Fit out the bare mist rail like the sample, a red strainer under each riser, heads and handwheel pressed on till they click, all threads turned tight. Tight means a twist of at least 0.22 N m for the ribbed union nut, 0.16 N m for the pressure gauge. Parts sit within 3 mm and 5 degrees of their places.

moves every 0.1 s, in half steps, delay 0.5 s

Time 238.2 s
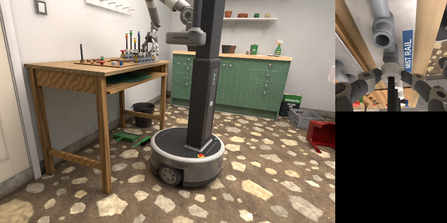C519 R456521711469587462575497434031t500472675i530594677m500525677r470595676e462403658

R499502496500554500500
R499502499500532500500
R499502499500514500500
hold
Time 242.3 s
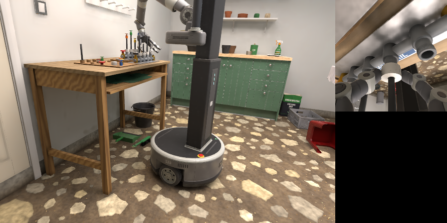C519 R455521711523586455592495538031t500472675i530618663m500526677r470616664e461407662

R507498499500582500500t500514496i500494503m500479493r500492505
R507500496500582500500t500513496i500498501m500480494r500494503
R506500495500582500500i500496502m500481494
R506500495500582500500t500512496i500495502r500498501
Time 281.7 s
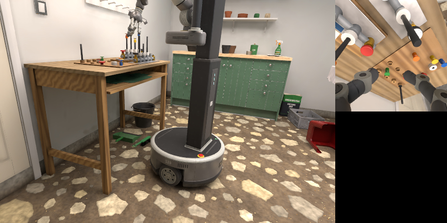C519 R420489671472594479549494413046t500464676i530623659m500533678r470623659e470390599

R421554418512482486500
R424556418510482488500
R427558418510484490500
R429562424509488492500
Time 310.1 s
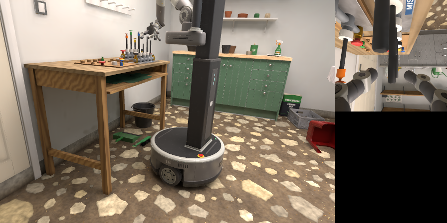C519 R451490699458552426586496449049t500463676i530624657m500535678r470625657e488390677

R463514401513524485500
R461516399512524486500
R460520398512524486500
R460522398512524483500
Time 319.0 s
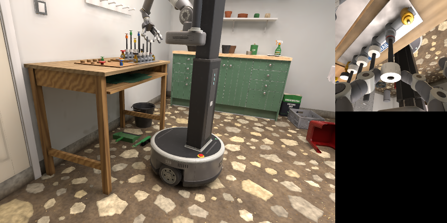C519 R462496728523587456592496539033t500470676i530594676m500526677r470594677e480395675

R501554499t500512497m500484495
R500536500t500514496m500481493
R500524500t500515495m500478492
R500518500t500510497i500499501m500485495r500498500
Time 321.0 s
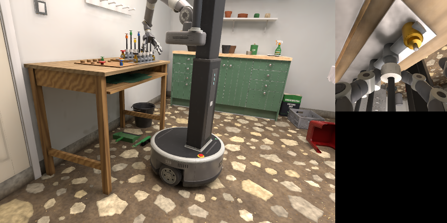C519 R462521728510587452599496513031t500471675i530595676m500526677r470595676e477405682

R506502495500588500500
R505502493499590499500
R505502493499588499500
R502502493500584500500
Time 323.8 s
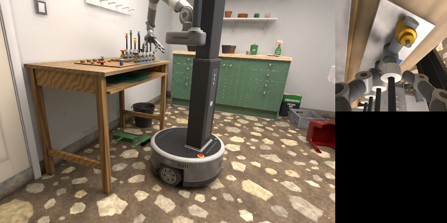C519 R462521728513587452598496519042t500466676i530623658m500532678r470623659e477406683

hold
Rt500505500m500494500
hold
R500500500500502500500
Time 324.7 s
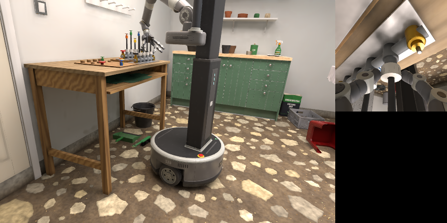C519 R461521728523586456592496539035t500470676i530624657m500527679r470624657e475407681

R507500499500586500500i500492506r500492506
R507498499500588500500i500492506m500477492r500492506
R506498497500588500500i500492505m500478492r500492505
R506500497500588500500t500513496i500492505r500492505e503468470
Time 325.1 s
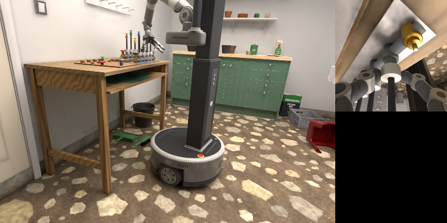C519 R462521728510587451599495512031t500471675i530619662m500525678r470619662e477406683

R504500496500586500500i500492505r500492505
R504498496500586500500i500492504r500492504
R503498494500586500500
R502500493501582499500
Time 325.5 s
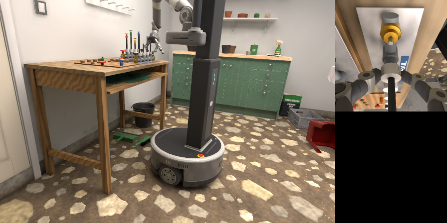C519 R463521728477586455585495447031t500471675i530610669m500525678r470610669e481400681

R502498496501566499500i500495502m500479493r500495502
R500498497500546500500
R501500499500524500500
hold
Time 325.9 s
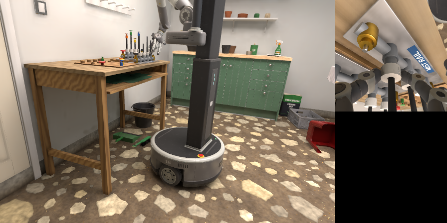C519 R463521727454586479533495406031t500471675i530600674m500525678r470600674e480393672

Rt500512496m500480493
hold
Rt500509497m500485495
Rt500503499m500495499
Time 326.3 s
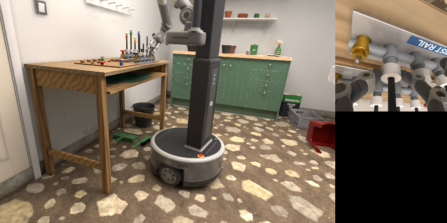C519 R463521727450586498496495400031t500471675i530595676m500526678r470595676e478389664

R500498500500498500500t500499500m500501500
R500498503500482500500t500498500m500502500
R498500504500460500500t500497500m500503500
R498500507500436500500t500497500
R498500507500420500500
R497500506499414501500t500499500
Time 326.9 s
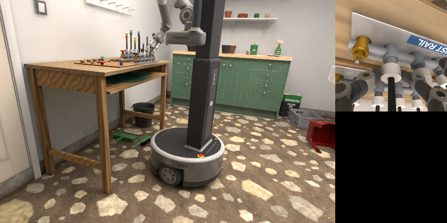C519 R463521727450587498496495400032t500471675i530595676m500526678r470595676e478389664

R496500504499412501500i500510495m500502500r500510495
R494500505500412500500i500519489r500519489
R493500504500412500500t500499500i500520488r500520488
R493502501499414499500i500518488r500518488
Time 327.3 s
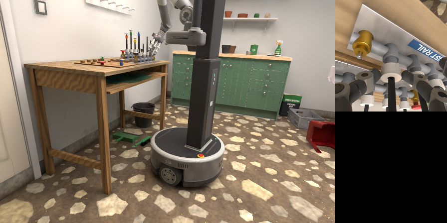C519 R463521727454587480533495406039t500468675i530595676m500530678r470595676e481393673

R493502501499414499500i500511492r500511492
R493500501500414500500i500508494r500508494
R493500498500416500500i500505496r500505496
R494500497500434500500
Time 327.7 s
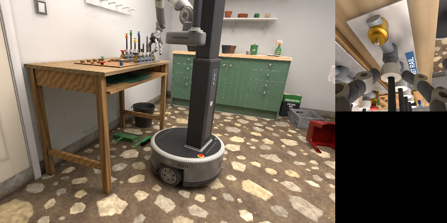C519 R463521728477587455585495448041t500467675i530607669m500531678r470607669e481400682

R494500497500454500500
R499500499500476500500
hold
hold
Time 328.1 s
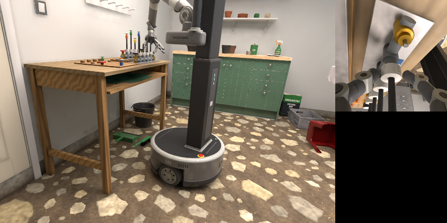C519 R462521728510586451599495512042t500466675i530623659m500532678r470623659e477406683

Rt500503501m500495500
Rt500504501
R500498500500502500500t500504500m500495500
R501498501500506500500t500502499m500497499
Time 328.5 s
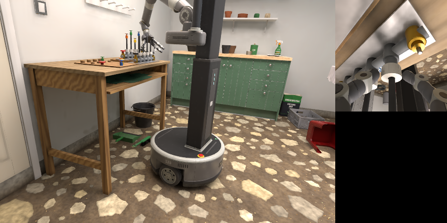C519 R461521728524586456591495541042t500466675i530625657m500532678r470625657e475407682

R501500501500520500500t500506498i500498502m500488496r500498502
R503500500500538500500t500512496i500494505m500480493r500494505
R506500500500562500500t500517494i500491508m500473489r500491508
R507500502500580500500t500517494i500492507m500473489r500492507
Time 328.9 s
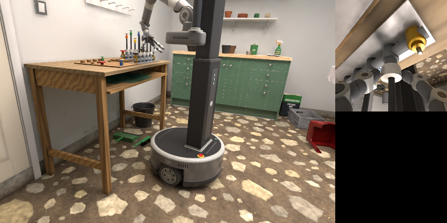C519 R461521728524586455592495540036t500469676i530625657m500528679r470625657e475407682

R507498499500586500500t500518494i500492506m500472489r500492506
R507498499500588500500i500492506r500492506
R507498499500588500500
R506498497501588501500i500498501r500498501
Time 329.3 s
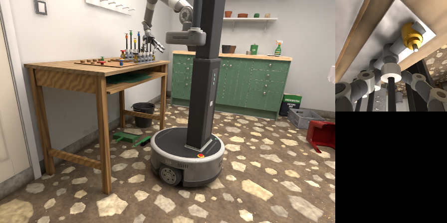C519 R462521728510586451599495512031t500471675i530619662m500526677r470619662e477406683

R506498495503588500500
R504498496501586499500
R503498494500586500500t500516495i500497502r500497502
R503498494500582500500i500495503m500473490r500495503e485472443
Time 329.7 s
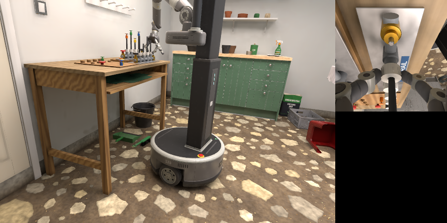C519 R463521728477586455585495447031t500472675i530609670m500526677r470609670e481400682

R502498496500566500500
R500498497500546500500
R501498499500524500500
Rt500515495i500498501m500474490r500498501
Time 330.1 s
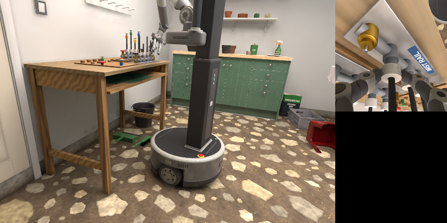C519 R463521727454587480532495406031t500472675i530607670m500526677r470607670e481392672

hold
Rt500514495m500475491
Rt500511497m500481494
Rt500504499m500493498
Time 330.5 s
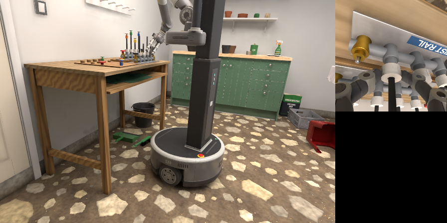C519 R463521727450586498495495400031t500472675i530603673m500526678r470603673e479389664

R500500500500498500500t500499500i500501500m500501500r500501500
R500500503500482500500t500498500m500502500
R498500504500460500500t500497500m500503500
R497500506500436500500t500497500i500499500r500499500
R497500506500420500500t500498500
R497500506500414500500i500507495m500501500r500507495
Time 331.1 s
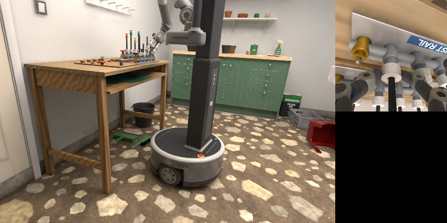C519 R463521727450587498496495400033t500471675i530602674m500528678r470602674e479389664

R497500506500412500500t500499500i500513492m500501500r500513492
R494500505500412500500t500499500i500517488m500501500r500518488
R493500504499412499500i500512491m500501500r500512491
R493500501499414499500t500499501i500509492
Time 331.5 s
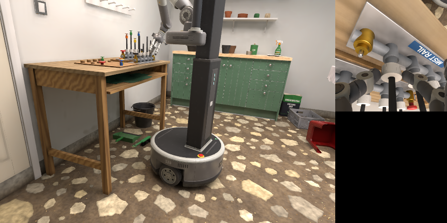C519 R463521727456587476540495409039t500468675i530601674m500530678r470601674e481393673

R493500501500414500500i500509492r500508493
R494502500500412500500i500508493r500509492
R493502498499416499500r500508493
R493500498499434499500i500503497r500504496
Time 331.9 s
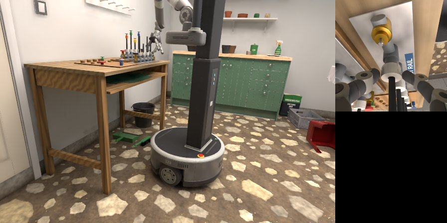C519 R462521728481587454589495455041t500467675i530616665m500531678r470617664e481400682

R497500497500454500500i500505496r500502498
R500500497500476500500
hold
hold
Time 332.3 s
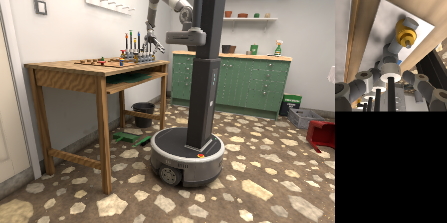C519 R462521728514587452598495519042t500466676i530621660m500532678r470623659e477406683

hold
Rt500505500i500501498m500496500
Rt500506500m500495500
R500500500500502500500m500495500
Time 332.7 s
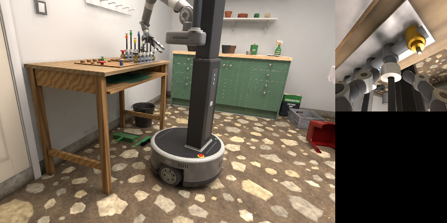C519 R461521728524586456591495540042t500466676i530623659m500532678r470625657e475407682

R501500501500506500500t500503499i500503497m500496499r500499501
R501500501500520500500t500509496i500502498m500486495r500495505
R504500502500538500500t500516494i500498502m500477491r500493506
R506498503501560501500i500494504r500493506
R507498502501580501500t500516495i500493505m500475491r500492506
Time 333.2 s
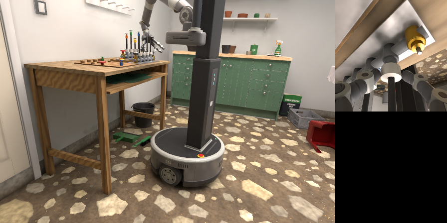C519 R461521728524586456592495540035t500470676i530620661m500529678r470625657e475407682

R508498500500588500500t500517494i500494504m500473490r500492506
R508498500500588500500i500492505r500492506
R507498499500588500500i500492505m500474490r500492505
R509498497500588500500i500492505r500492505
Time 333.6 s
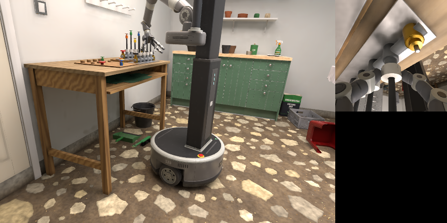C519 R462521728514586452598495519032t500472675i530617664m500527677r470620661e477406683

R507498496500588500500i500493504m500475491
R506498495501588501500i500494503r500494503
R506498495503588500500
R503498494501584499500t500516495i500497501r500495502
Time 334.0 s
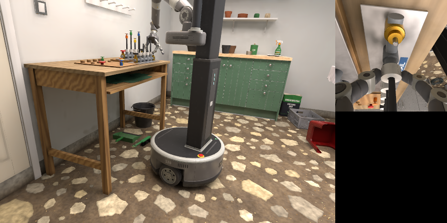C519 R462521728481586453589495455031t500472675i530608669m500526677r470611668e481400682

R502498496500566500500i500496501r500495502
R502498496500546500500
R501498499500524500500i500497501m500476491r500496502
hold
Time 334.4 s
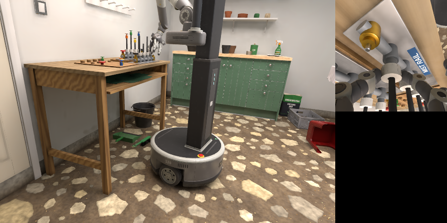C519 R463521727456586476540495409031t500472675i530600674m500527677r470602673e482392672

hold
Rt500511496m500482494
R500498500500496500500t500504499m500494498r500501500
R501498501500482500500t500499500i500501500m500501500
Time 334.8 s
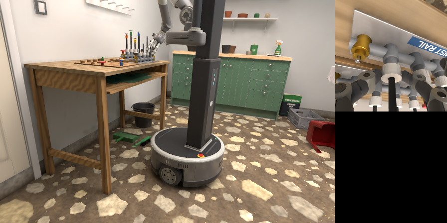C519 R463521727450586498496495400031t500472675i530595676m500526677r470597675e480388665

R501498504500460500500t500498500m500502500
R497498506500436500500t500497500m500503500
R497500506500420500500t500497500
R497502506500414500500i500499500
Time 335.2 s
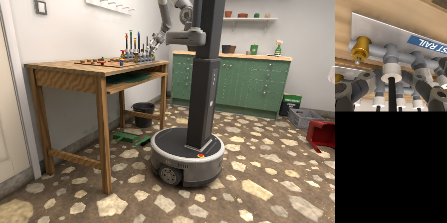C519 R463521727450586498496495400032t500472675i530595676m500527678r470595676e480388665

R495500507500412500500t500498500i500508496r500508495
R494500505499412499500i500517491m500501500r500515491
R494500503499412499500i500520488r500520487
R493500501500412500500t500499500i500517489r500516489
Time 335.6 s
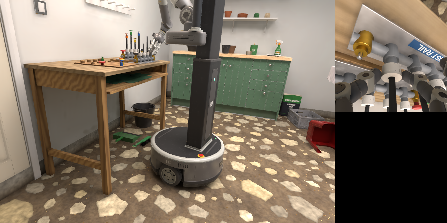C519 R463521727454587480532495405037t500469676i530596676m500530678r470596676e482392674

R493500501500414500500i500513490r500512491
R492502500500414500500i500509493r500508494
R493502498500418500500i500504496r500506496
R494500497499434499500i500504496r500504497
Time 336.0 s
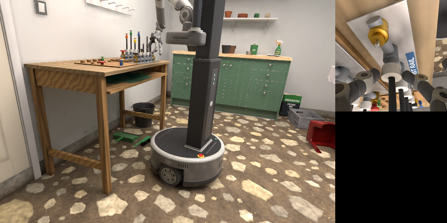C519 R463521728477587455585495447041t500467676i530607670m500531678r470606670e482400682

R497500497499454499500r500502498
R499500499500476500500i500505496
Rr500503497
Ri500504496
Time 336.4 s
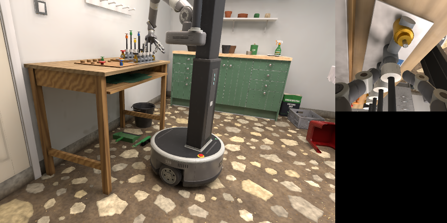C519 R462521728510587451599495511042t500466676i530621660m500531678r470621660e478406683

Ri500501499
Rt500504500m500497500r500503497
Rm500496500r500503497
R500500500500502500500t500505500m500496500
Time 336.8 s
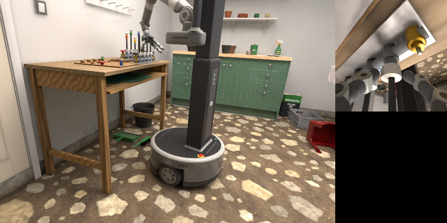C519 R461521728524586456591495540042t500466676i530623659m500531678r470620661e476407682

Rt500501500m500499500
R501500501500504500500t500507498i500496503m500489497r500502498
R503500500500520500500t500513496i500493506m500478493r500498501
R504500502500538500500t500518493i500493506m500472489r500495504
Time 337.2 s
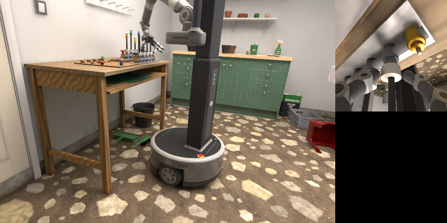C519 R461521728524586456592495540038t500469676i530625657m500529678r470621660e476407682

R504500502500560500500t500518494i500492506r500494505
R507500502500578500500t500519494i500492506m500473490r500495504
R508498500500588500500i500492506r500496503
R507498499500588500500i500492505
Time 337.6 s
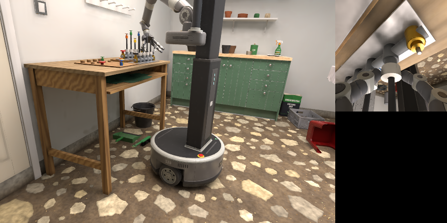C519 R461521728521586454594495533033t500471675i530622660m500527677r470619662e476407683

R507500499501588501500i500492505r500498502
R507500496501588501500i500492505m500472489
R506498495500586500500i500492505
R506500495500586500500i500493504m500473490r500497502
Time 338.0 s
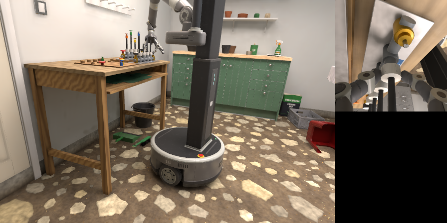C519 R462521728493586450597495478032t500471675i530612667m500526677r470611668e481403684

R503500494501586499500t500517494i500496502r500496503
R502498493501582499500e484472441
R502498496500566500500i500498500m500474490r500499500
R500500497500546500500i500498501r500503498
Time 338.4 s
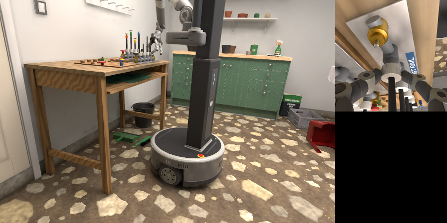C519 R463521728463586465562495422032t500472675i530603673m500526677r470608670e483395678

R501498499500524500500i500497501r500503498
R500498500i500497501r500499501
Rr500498501
Rr500499500
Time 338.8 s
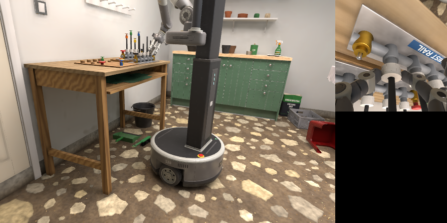C519 R463521727450587493506495400032t500472675i530598675m500527677r470604673e481389667

Rt500513496m500480493r500502499
Rt500504499m500493498r500504498
R500500500500498500500t500499500m500501500
R500500503500482500500t500498500m500502500
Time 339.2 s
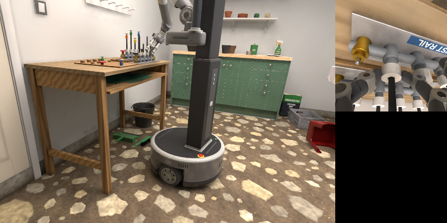C519 R463521727450587498495495400032t500472675i530594676m500527677r470606672e480388664

R498500504500460500500t500497500m500503500
R497500506500436500500
R498500507500420500500m500501500
R497500506500414500500t500498500i500513493m500501500r500508494
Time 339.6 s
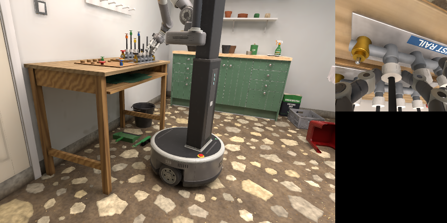C519 R463521727450587498496495400034t500471676i530594676m500528678r470605672e480388665

R494500505500412500500i500517491r500510493
R494500505499412499500i500521487r500510492
R494502503499412499500t500499500i500518488r500510492
R493502501499412501500r500505496
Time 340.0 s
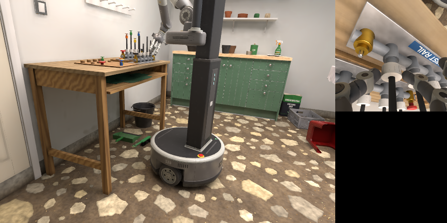C519 R463521727456587476540495409039t500468676i530594676m500531678r470606671e482392674

R493500501500414500500i500508494r500510491
R494500500500414500500i500504497r500507493
R493500498499418499500i500502498r500505496
R493500498499434499500r500505496
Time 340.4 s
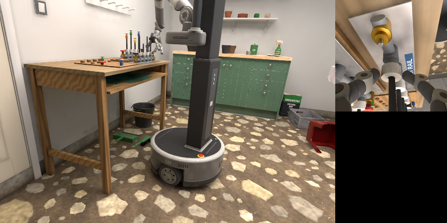C519 R462521728481587454589495455041t500467676i530616664m500531678r470616665e482400682

R496500498500454500500i500502498
R499500499500476500500r500501499
Rr500501499
hold
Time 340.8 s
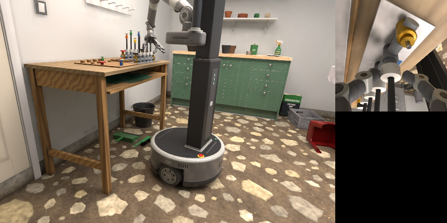C519 R462521728514586452598495519042t500466676i530624658m500531678r470621660e478406684

hold
R501500499t500505500i500502498m500496500
hold
R500500500501502501500m500496500
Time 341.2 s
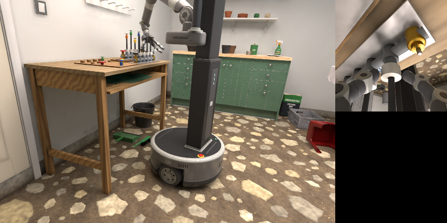C519 R461521728524586456591495541042t500466676i530623659m500531678r470623658e475407682

R500500500501506501500t500501500
R503500500500520500500t500507498i500500499m500488497r500499501
R504500502500538500500t500514495i500497503m500477492r500495504
R506500503500562500500t500518493i500493505m500473489r500492507
R507498502500580500500t500517494i500493505r500491507
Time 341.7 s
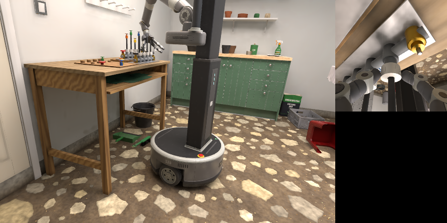C519 R461521728524586455592495540036t500470676i530622659m500528678r470623658e476407682

R507498502500586500500t500518494i500492506m500473490r500492506
R508498500500588500500i500492505r500492506
R507498499500588500500i500492505r500492505
R506498497500588500500
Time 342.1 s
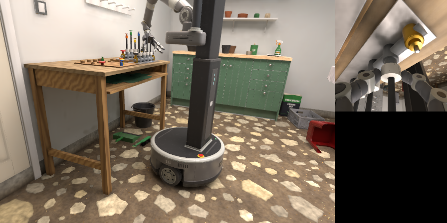C519 R462522728514587452598495519031t500471675i530618663m500526677r470620661e478406684

R507498496501588501500i500493504r500498501
R506498495501588501500i500493504m500473490r500496502
R505498493501586499500t500516495m500474490r500495503
R503498494501582499500i500496502m500475491
